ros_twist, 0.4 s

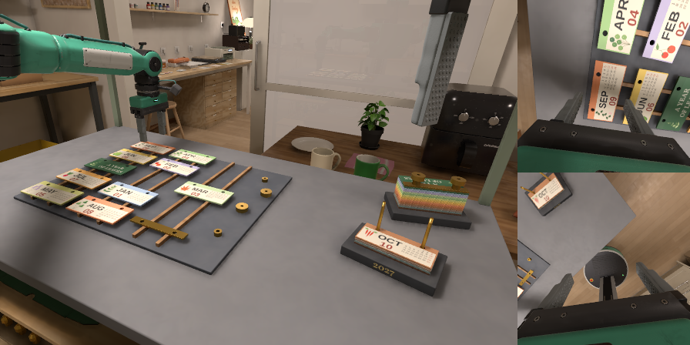R 498 -59 334, 0 0 -100, 0 -100 0, 110. L 479 825 63, 0 -1 -100, -83 -56 1, 72. Base. Camera 269 -131 387, 48 76 -43, 86 -51 4

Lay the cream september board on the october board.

right_twist: {linear: {x: 0.000, y: 0.000, z: 0.000}, angular: {x: 0.00, y: 0.00, z: 0.00}}
right_gripper: {position: 0.110}
left_twist: {linear: {x: -0.004, y: -0.001, z: -0.026}, angular: {x: 0.00, y: 0.00, z: 0.00}}
left_gripper: {position: 0.072}
cmd_vel: {linear: {x: 0.000, y: 0.000}, angular: {z: 0.000}}
